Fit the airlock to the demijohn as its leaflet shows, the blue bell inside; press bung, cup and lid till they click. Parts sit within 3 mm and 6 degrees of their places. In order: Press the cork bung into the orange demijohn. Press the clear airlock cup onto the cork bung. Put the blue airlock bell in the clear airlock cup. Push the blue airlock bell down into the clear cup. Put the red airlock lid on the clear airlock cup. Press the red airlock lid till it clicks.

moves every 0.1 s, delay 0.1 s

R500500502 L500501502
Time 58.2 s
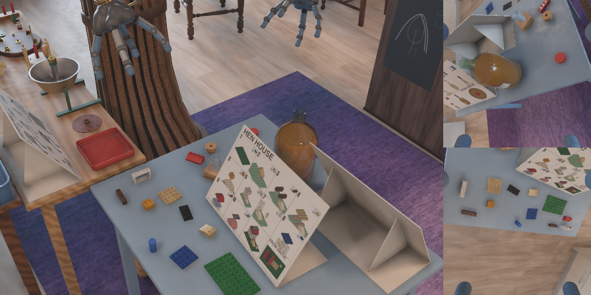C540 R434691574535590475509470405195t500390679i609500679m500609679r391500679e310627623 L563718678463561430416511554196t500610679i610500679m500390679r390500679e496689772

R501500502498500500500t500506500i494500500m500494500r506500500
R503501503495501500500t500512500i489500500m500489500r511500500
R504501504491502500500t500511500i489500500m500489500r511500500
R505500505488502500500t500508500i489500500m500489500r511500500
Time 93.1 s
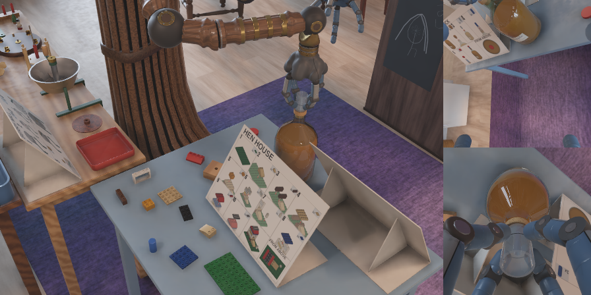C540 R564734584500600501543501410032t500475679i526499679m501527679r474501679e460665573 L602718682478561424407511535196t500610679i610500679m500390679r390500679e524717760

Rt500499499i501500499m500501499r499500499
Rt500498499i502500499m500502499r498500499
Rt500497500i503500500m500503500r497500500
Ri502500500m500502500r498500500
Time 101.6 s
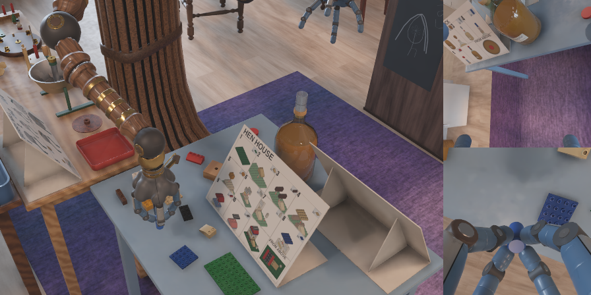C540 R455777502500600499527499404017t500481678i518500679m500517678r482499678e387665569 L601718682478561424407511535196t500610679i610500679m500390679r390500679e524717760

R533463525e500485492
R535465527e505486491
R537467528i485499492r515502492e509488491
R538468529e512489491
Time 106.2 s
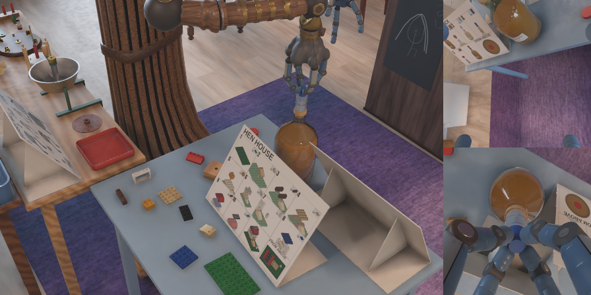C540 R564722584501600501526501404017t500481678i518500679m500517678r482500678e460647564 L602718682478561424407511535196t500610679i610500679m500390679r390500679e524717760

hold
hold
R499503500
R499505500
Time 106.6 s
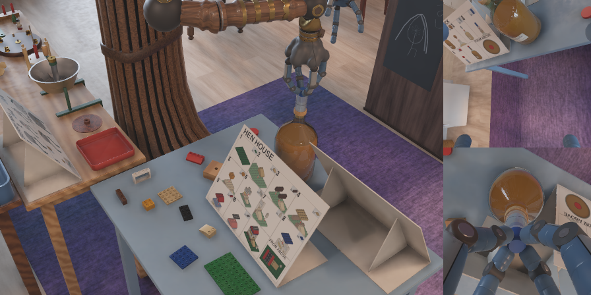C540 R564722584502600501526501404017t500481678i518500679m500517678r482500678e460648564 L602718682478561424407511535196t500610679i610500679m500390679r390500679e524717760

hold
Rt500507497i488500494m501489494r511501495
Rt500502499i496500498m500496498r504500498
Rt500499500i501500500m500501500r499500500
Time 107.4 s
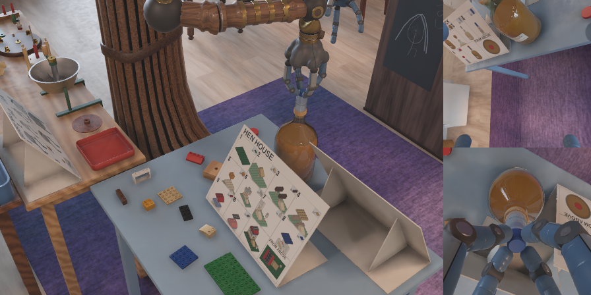C540 R564723584502600501526501404023t500478678i521500679m500520679r479499679e460648565 L602718682478561424407511535196t500610679i610500679m500390679r390500679e524717760

Rt500495500m500507500r493500500
Rm500506501
Rt500499501i502500501
hold
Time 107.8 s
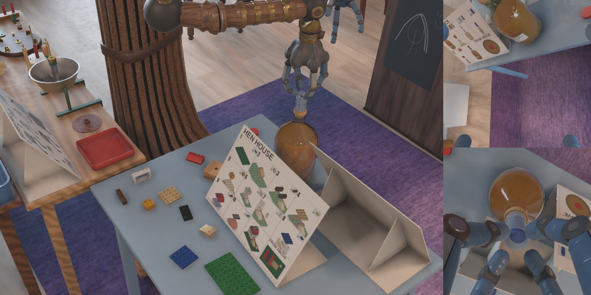C540 R564723584502600501526501404035t500473679i528500679m500527679r472499679e460648565 L602718682478561424407511535196t500610679i610500679m500390679r390500679e524717760

hold
R500499498500498500500
R501497495500496501500
R503497492499494501500
R504499489499492501500
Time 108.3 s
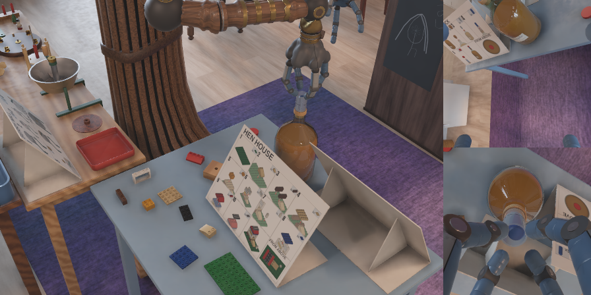C540 R565722582501600501530501405035t500473679i528500679m500527679r472499679e461647565 L602718682478561424407511535196t500610679i610500679m500390679r390500679e524717760

R504500489499494501500
R504501490
R502504494499499500500
R500506498
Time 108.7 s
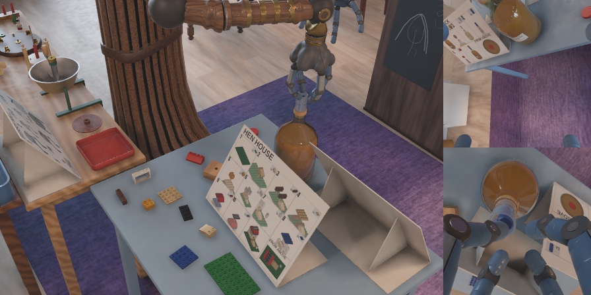C540 R567722577499600500537501407035t500473679i528500679m500527679r472499679e463646565 L602718682478561424407511535196t500610679i610500679m500390679r390500679e524717760

R499506500
R499505499
R500503497
R501502496
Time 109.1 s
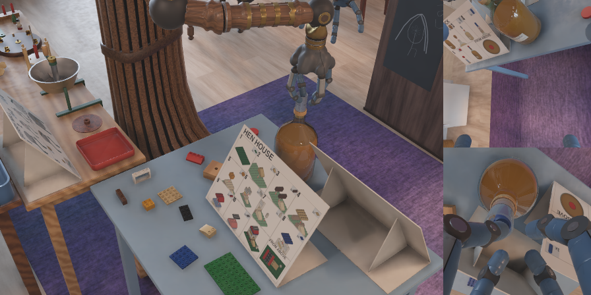C540 R567725576499600500537500407035t500473679i528500679m500527679r472499679e464647566 L602718682478561424407511535196t500610679i610500679m500390679r390500679e524717760

R500502497
R499504500
R498503503
R497503505e501498500
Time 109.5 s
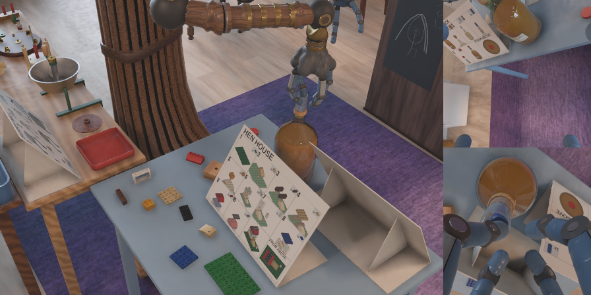C540 R568725576499600500537500407035t500473679i528500679m500527679r472499679e464647566 L602718682478561424407511535196t500610679i610500679m500390679r390500679e524717760

R496503506e501497499
R496502506t500498501
R497502505t500496502
Rt500495502
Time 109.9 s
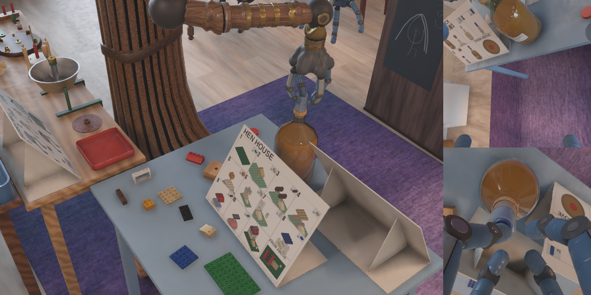C540 R567725578500600500537500407032t500476677i528500679m500527679r472499679e463646565 L602718682478561424407511535196t500610679i610500679m500390679r390500679e524717760

R499502499t500494503
R501502495t500494503
R502502494t500494503
R501503495t500494502
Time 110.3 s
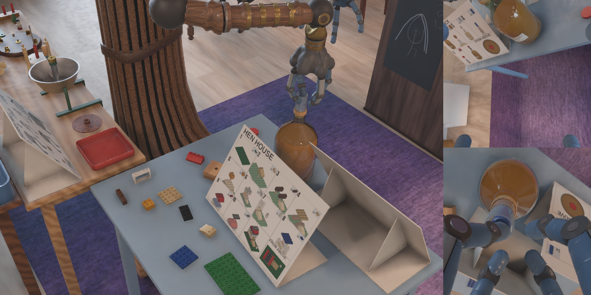C540 R567725577500600500537500407034t500473678i528500679m500527679r472499679e464646565 L602718682478561424407511535196t500610679i610500679m500390679r390500679e524717760

R499502500t500495502
R497503505
R496503507
R496503507
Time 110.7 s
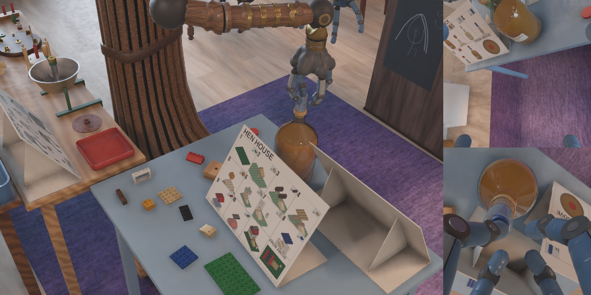C540 R567725577500600500537500407035t500472679i528500679m500527679r472499679e464647565 L602718682478561424407511535196t500610679i610500679m500390679r390500679e524717760

R497503505t500496502
R497504503500500500500
R499504499
R501504495
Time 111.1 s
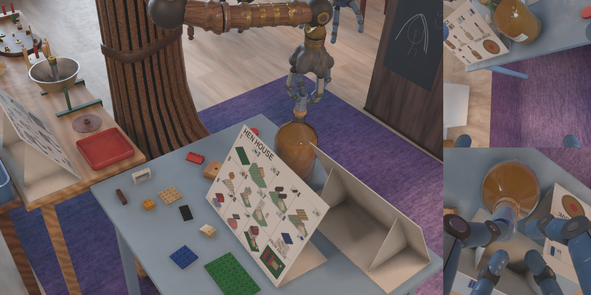C540 R567725578500600501537501407035t500473679i528500679m500527679r472499679e463647565 L602718682478561424407511535196t500610679i610500679m500390679r390500679e524717760

R502504494
R501503495
R498502500
R497503505
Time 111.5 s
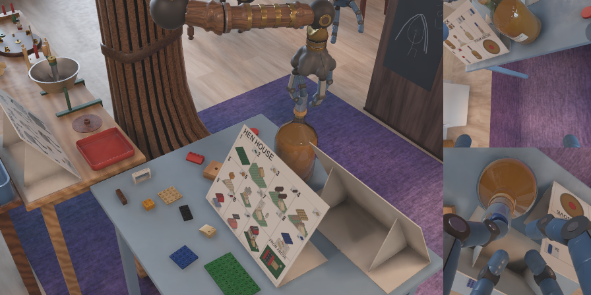C540 R567725576499600501537501407037t500471679i528500679m500527679r472499679e464647566 L602718682478561424407511535196t500610679i610500679m500390679r390500679e524717760

R496503507
R496503507
R497503505
hold
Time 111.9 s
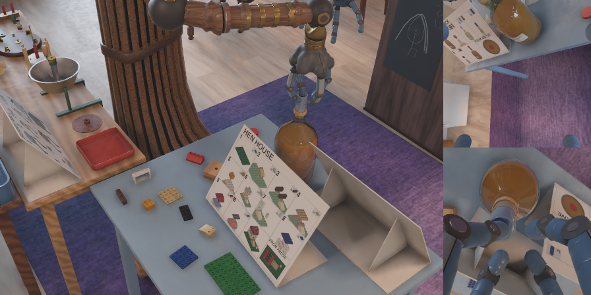C540 R567725578500600501537501407035t500473679i528500679m500527679r472499679e463647566 L602718682478561424407511535196t500610679i610500679m500390679r390500679e524717760

R499504499
R500504495
R501504494
R501503495
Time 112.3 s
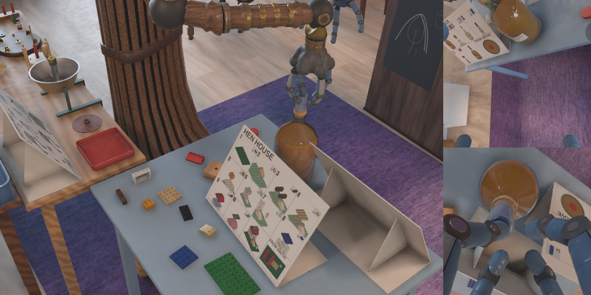C540 R567725576499600501537501407035t500472679i528500679m500527679r472499679e464647566 L602718682478561424407511535196t500610679i610500679m500390679r390500679e524717760

R499502500e503495500
R497503505
R496503507t500498501
R496503507
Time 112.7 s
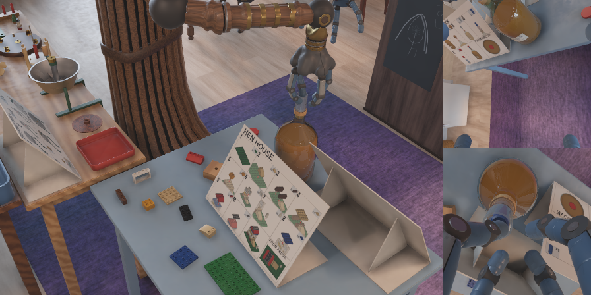C540 R567725577500600501537501407035t500472679i528500679m500527679r472499679e464646565 L602718682478561424407511535196t500610679i610500679m500390679r390500679e524717760

R497503505t500497501
hold
R499504499
R501503495t500496502
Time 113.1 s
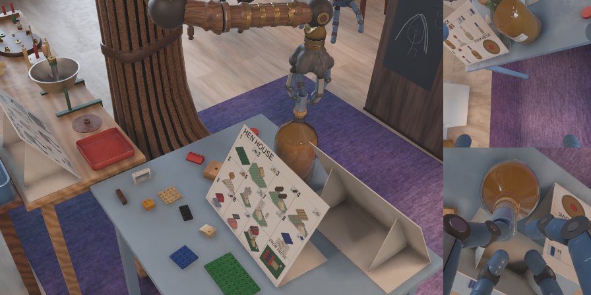C540 R567725578500600500537501407034t500473678i528500679m500527679r472499679e463647565 L602718682478561424407511535196t500610679i610500679m500390679r390500679e524717760

R501503494
R501502495
R500498498t500496502
R499495500t500498501
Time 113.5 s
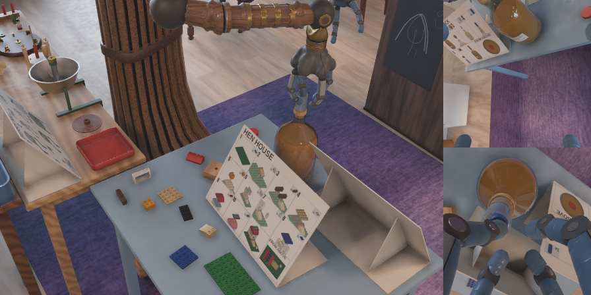C540 R568725576499600501537501407037t500470680i528500679m500527679r472499679e464646566 L602718682478561424407511535196t500610679i610500679m500390679r390500679e524717760

R498492502t500501500
R497491504t500503499
R495492510
R493495515t500502499
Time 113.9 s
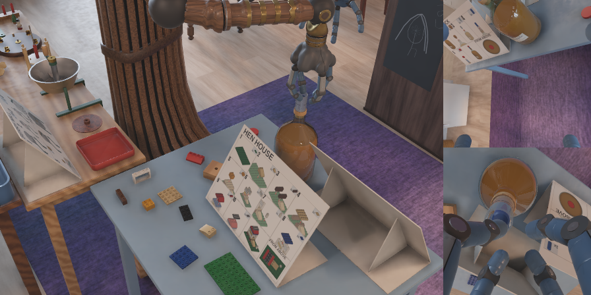C540 R567722577500600500537500407037t500471680i528500679m500527679r472499679e463645565 L602718682478561424407511535196t500610679i610500679m500390679r390500679e524717760

R492497518e499498499
R492498517e500497499
R495499510
hold
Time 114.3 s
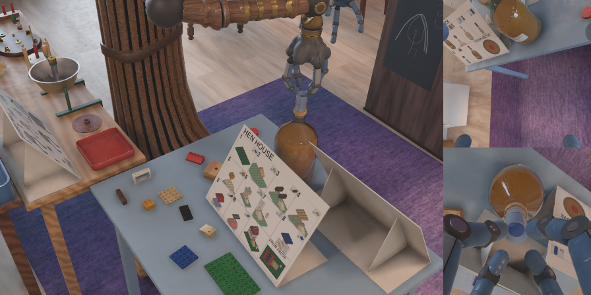C540 R564720584500600500537500407036t500472679i528500679m500527679r472499679e462645564 L602718682478561424407511535196t500610679i610500679m500390679r390500679e524717760

hold
hold
R498495502499500499500t500495500i505500500m500506500r495501500
R497489505498500496500t500490500i510500500m500511500r490501500
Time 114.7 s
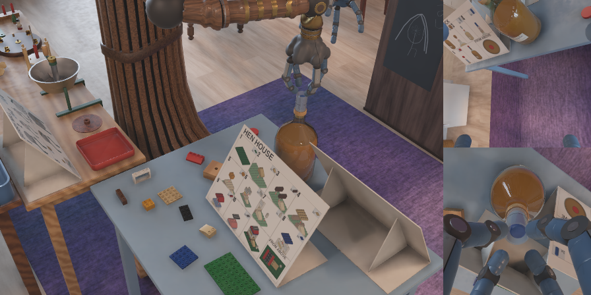C540 R564719584500600500537500407038t500471679i528500679m500528679r471500679e461645564 L602718682478561424407511535196t500610679i610500679m500390679r390500679e524717760

R495489513496500492500
R493492522494500488500
R492497526493500484500
R491501526493499483500e473513496
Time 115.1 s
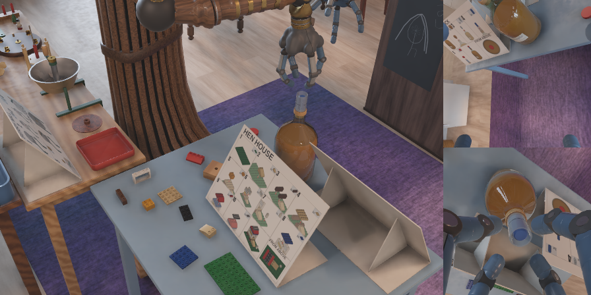C540 R563715592517598491536485408056t500462679i537500679m500538679r463500679e452648562 L602718682478561424407511535196t500610679i610500679m500390679r390500679e524717760

R491504525493499483500e474515498
R492506524493499482500e474519501
R492507523494499482500e473524504
R491508523495499482500e472526506
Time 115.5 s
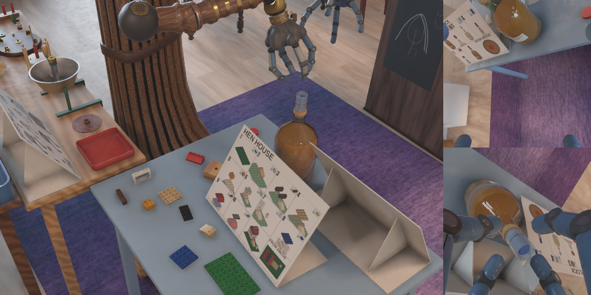C540 R560717602543589482531467411056t500462679i537500679m500538679r462500679e440657562 L602718682478561424407511535196t500610679i610500679m500390679r390500679e524717760

R490510524495499481500e470530510
R489513524495499481500e468533514
R486518526496499482500e465536518
R483524528497499484500e465536521
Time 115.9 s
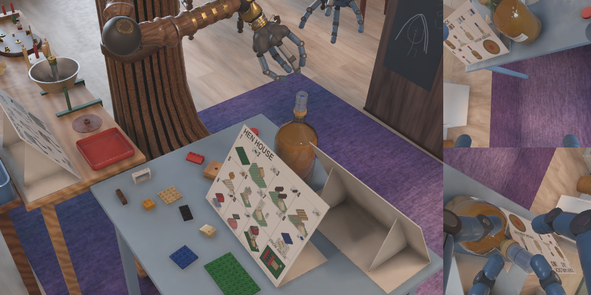C540 R557721611563574477522455414056t500462679i537500679m500538679r462500679e430667566 L602718682478561424407511535196t500610679i610500679m500390679r390500679e524717760

R479532529500498492500e474526517
R476538528503498501500e486515511
R475542524504498509500e498507506
R475544520505498515500e507502502
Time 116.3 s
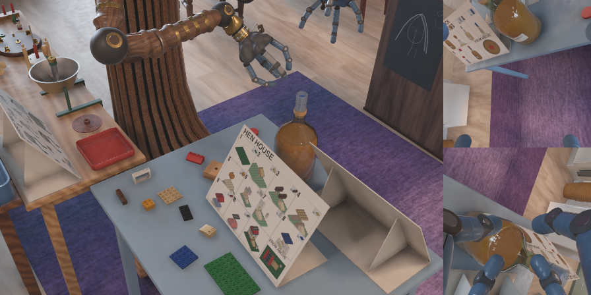C540 R548735623568570480521455413056t500462679i537500679m500538679r462500679e418679574 L602718682478561424407511535196t500610679i610500679m500390679r390500679e524717760

R477545517506499518500e515499499
R478545515506499519500e519499500
R481544513506499519500e521501502
R484544513506499519500e525503504
